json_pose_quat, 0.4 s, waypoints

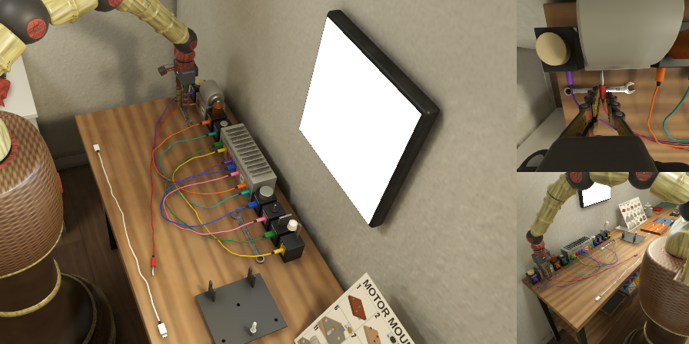R 694 323 52, 0 0 -100, 1 -100 0, 12. Base. Camera 199 -1050 1290, 37 57 -73, 90 -42 12
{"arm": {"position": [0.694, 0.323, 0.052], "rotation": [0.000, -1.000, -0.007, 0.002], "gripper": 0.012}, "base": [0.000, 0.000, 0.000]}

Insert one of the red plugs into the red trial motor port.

{"arm": {"position": [0.701, 0.324, 0.052], "rotation": [0.001, -1.000, -0.002, 0.000], "gripper": 0.000}}
